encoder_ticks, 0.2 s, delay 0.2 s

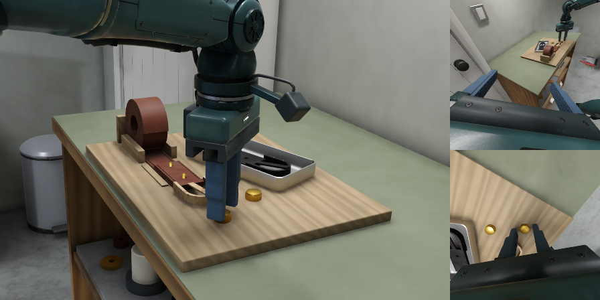R joints -4 102 -4 107 -81 79 -104, 364 -474 38, 0 -1 -100, -86 -50 0, 31. L joints 19 40 17 144 -88 80 -27, 352 161 217, 49 -80 -33, -85 -36 -38, 110. Torso joints 344. Base. Camera -15 -941 329, 59 73 -35, 78 -62 4
2004,3210,1999,3262,1123,2943,860,31,2263,2508,2242,3684,1048,2960,1743,110,344,0,0,2048

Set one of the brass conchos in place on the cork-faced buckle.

1982,3204,2009,3259,1115,2934,861,31,2263,2508,2241,3684,1048,2960,1743,110,344,0,0,2048
